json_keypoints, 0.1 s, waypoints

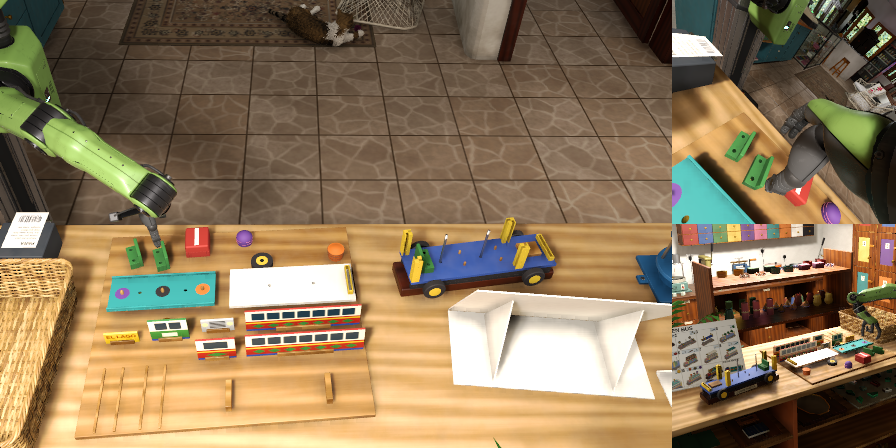R 469 -476 127, 0 2 -100, -31 95 2, 72, tips 14 3 125, 24 90 125, 6 90 125, -10 40 66. Base. Camera 782 -1484 1172, 7 70 -72, 100 -5 4
{"arm": {"points": [468.8, -478.0, 247.0, 482.9, -519.3, 126.1, 454.2, -431.9, 128.0], "thumb": [14.5, 3.1, 124.5], "index": [23.8, 89.9, 125.0], "middle": [6.4, 90.4, 125.2], "ring": [-10.2, 39.8, 65.9]}, "base": [0.0, 0.0, 0.000]}

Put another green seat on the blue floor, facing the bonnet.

{"arm": {"points": [468.5, -478.1, 232.3, 482.6, -519.4, 111.6, 455.1, -432.3, 113.1], "thumb": [14.6, 3.2, 124.6], "index": [23.7, 89.7, 125.7], "middle": [6.4, 90.0, 125.9], "ring": [-10.2, 39.8, 66.0]}}
